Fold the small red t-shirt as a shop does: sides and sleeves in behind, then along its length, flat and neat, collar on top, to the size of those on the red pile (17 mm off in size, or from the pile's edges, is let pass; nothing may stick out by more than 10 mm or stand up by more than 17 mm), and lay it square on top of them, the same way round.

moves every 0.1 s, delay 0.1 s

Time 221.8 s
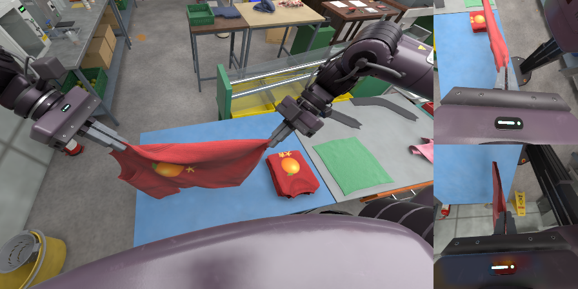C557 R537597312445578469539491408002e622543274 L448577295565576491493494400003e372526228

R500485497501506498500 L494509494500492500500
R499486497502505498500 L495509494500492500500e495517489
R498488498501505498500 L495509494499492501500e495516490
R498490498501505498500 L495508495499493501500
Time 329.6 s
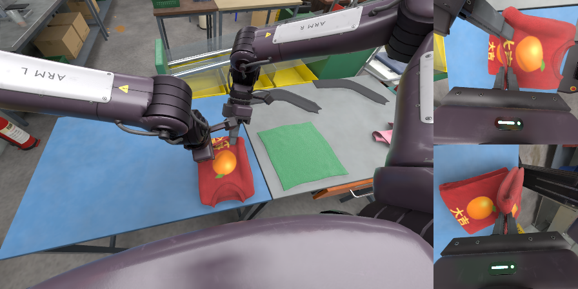C557 R511614324485583446518449416006e573523311 L494614320519591537520534408006e414520282

R497511510 L497510511500500500500
R497510511 L497510511499500500500
R497510511500500500500 L496510510498500499500
R497510510 L497510511498500499500
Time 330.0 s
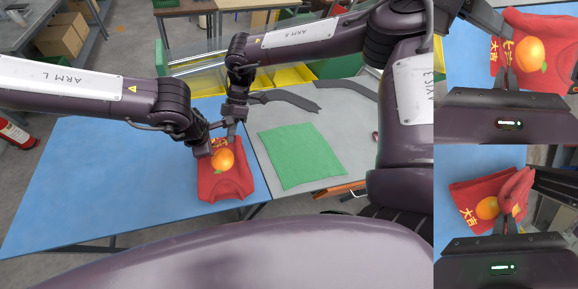C557 R510619329485582445518448417006e567526314 L492619325519592536520532407006e414524284

R497510510 L497510511498500499500e502506503
R497509509 L497509510497500500500
R498508509500500500500 L498507509497500499500
R498507508 L498507508497500499500
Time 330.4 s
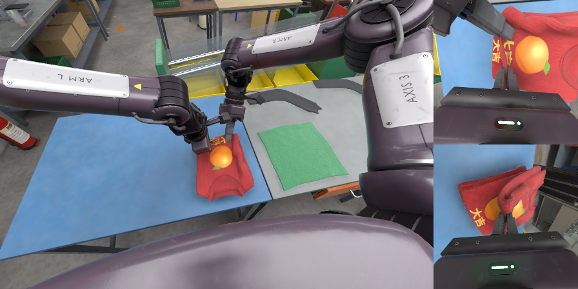C557 R509623334485582445518447417006e561529316 L492623331520593531520528406006e415526285

R498506507 L497507507497500499500
R498506506 L498506506497500499500
R498505505 L498504506
R499504504 L498503504498500500500
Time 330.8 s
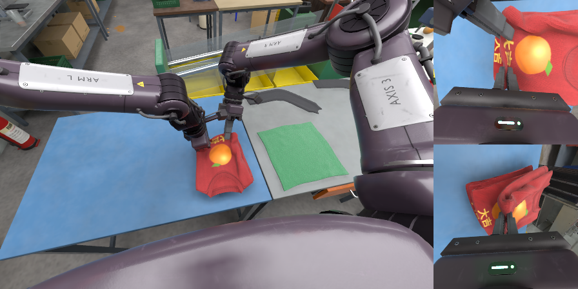C557 R508626338485582445518447417006e557531316 L491626334521594528520523405006e415528286

R499503503 L499503503498500500500
R499502502 L499502502498500500500
hold
L500499499
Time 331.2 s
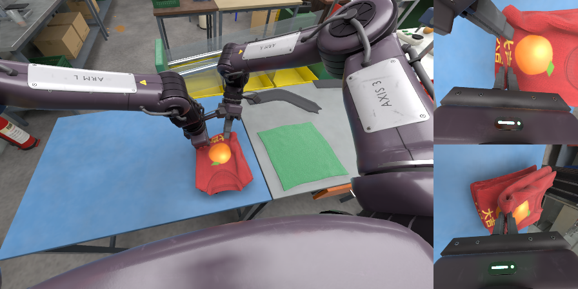C557 R508628339485582445518447417006e555532317 L490628335521595525520521404006e416529286

hold
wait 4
R501499498
hold
hold
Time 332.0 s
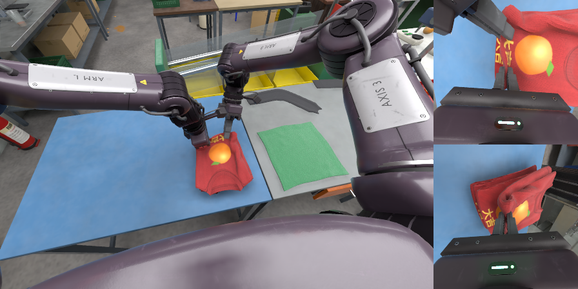C557 R508627339485582445518447417006e556532317 L490627335521595525520521404006e416529286

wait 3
R499500500 L499500500501500500500
R499501501 L499501501
R499501501 L499501502502499500500
R499501502 L499501503
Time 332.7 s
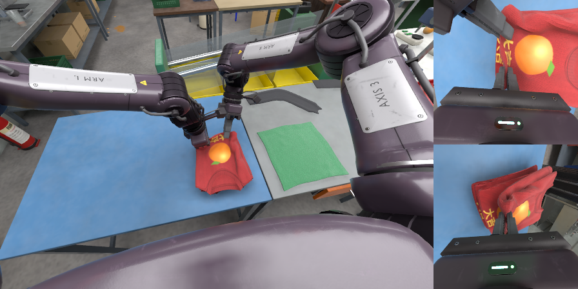C557 R507628340485582445518447417006e554532317 L490628336521594527520523405006e416530286

R499501503 L499501503502500500500
R499502503 L499501503
R499502502 L498502503
R499501503 L499502504
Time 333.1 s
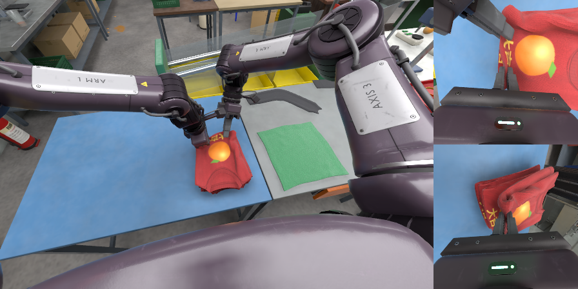C557 R507629342485582445518447417006e552534317 L490629338521594528520524405006e416530287

R499501502 L499501503
R500501501 L499501502
R500501500 L499501500497500500500
R500501499 L500500499495500499500
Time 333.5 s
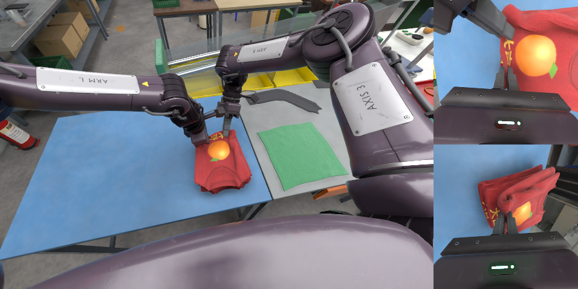C557 R507630343485582445518447417006e550534317 L490630339521594526520522405006e417531287

R500501499 L500500499493500498500
R500501499 L499501500491500498500
R500502499 L499502500490500498500
R500502499 L500502499489500498500
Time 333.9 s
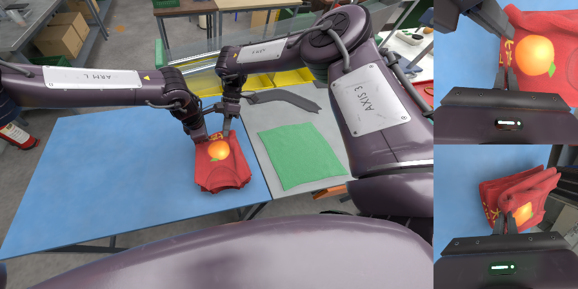C557 R507631344485582445518447417006e550535317 L489631340523596514521509403006e418533288

R500502498 L500502499488500497500e512505505
R500502498 L499502499487500497500
R500502499 L499502499487500497500
R500502499 L499503499486500498500
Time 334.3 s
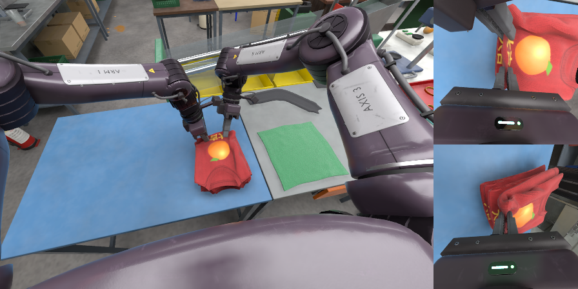C557 R507632344485582445518447417006e549536317 L489631340528596496520490403005e423535290

R500502498 L499503499486500498500
R500502499 L500502499487500497500
R500502499 L500502498487500497500
L499502498487500497500
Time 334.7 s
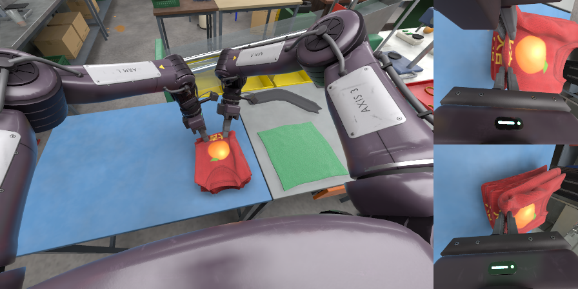C557 R507633344485582445518447417006e549537317 L489633340532592476519469407005e432539293

R500501498 L499502498489500498500
R500502498 L499502498490500498500
L499501498491500498500
R500501498 L500501498493500498500
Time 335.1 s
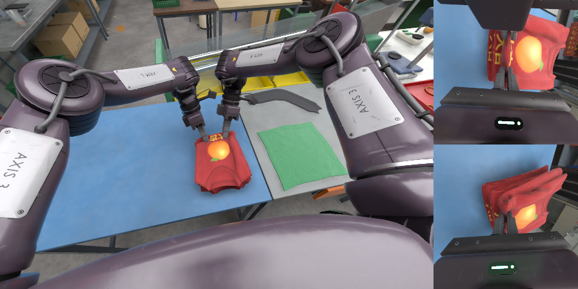C557 R507633344485582445518447417006e549537318 L489634340535585461518453414005e443544294

L500500498496500499500
hold
hold
hold
hold
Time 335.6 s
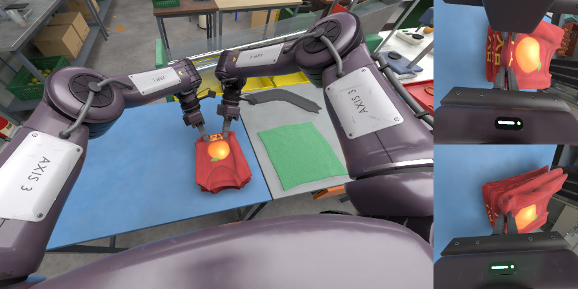C557 R507634344485582445518447417006e549537318 L489634341535584458518450415005e447546294

R500500498500500500519 L499500497500500500520
L499500498
R500500499 L499499499
R499499500 L499499499
L499499499
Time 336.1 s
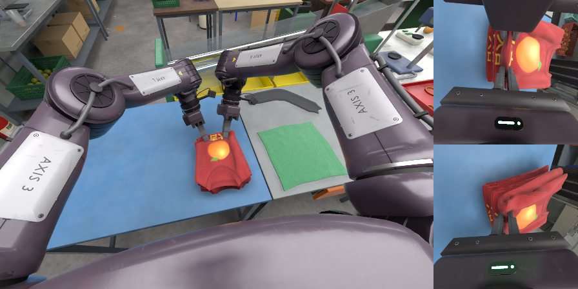C557 R507634345485582445518447417024e548538318 L489634341535584458518450415020e447546294

R499498500501500500500 L499498500501500500500
R499498500502500500500 L498498500503500500500
R499496502505500501500 L498496502505500501500
R498494504508500502500e513501501 L497494504508500502500
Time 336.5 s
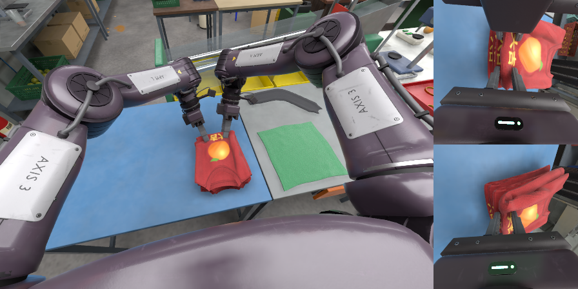C557 R506633345485584448518450415025e550536317 L489633342535585461518453413025e446544294

R499492506511500502500e519500500 L497492506510499502500
R499491506512500502500 L497491506511500502500
R498488507513500503500 L498489505512500503500
R498486506514500503505 L498486505513500503505
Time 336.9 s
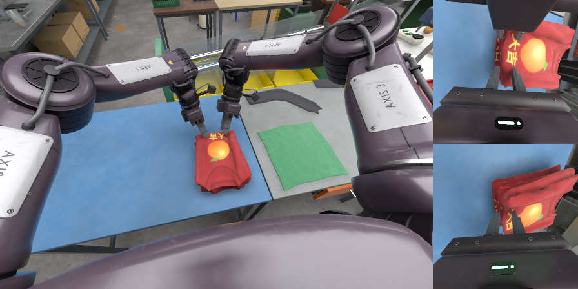C557 R506629349481591464520467408025e562534316 L488629346531592476520469407025e436539293

R498485504515500503500 L498484504513500503500
R498483503514500503526 L498483503513500502525
R502483501510500502500 L496483500509500502500
R505484499507500500500 L493484496506500502500
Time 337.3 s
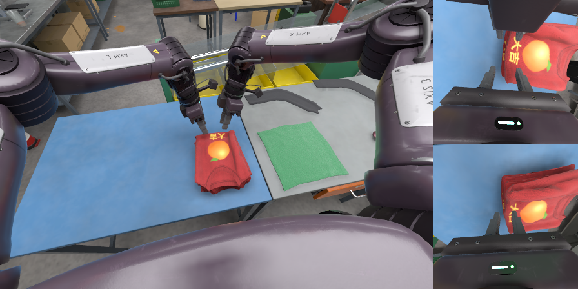C557 R506622351477596482521487403036e574530313 L487622348527596493521487403050e427533291

R507485498506500500500 L493485494505500502500
R508485496505500500500 L492485493505500502500
R509486494506500500500 L491486491505500503500
R510487494506500499500 L491488489505500503500
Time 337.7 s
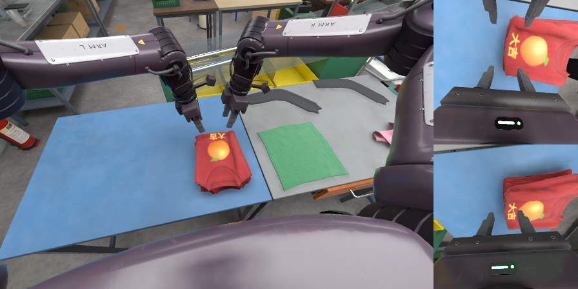C557 R510616350477597491521496402051e581526309 L484616345524597501521496402050e420528287

R512491492504500499500 L490491488504500502500
R513494491502500499500 L489494486502500502500e489492493
R514496489501500498500 L489496483
R516496486 L489496481500500501500
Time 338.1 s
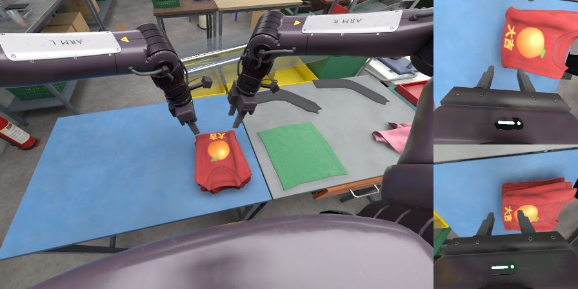C557 R515613347479598496521500402051e588525306 L479613339521598505521500402050e414524284

R517497482500500498500 L488496478499500502500
R517496481e514498490 L489497475
R517497480501500499500e515497488 L490497474500501501500
R516498479501500498500 L490498474500501502500
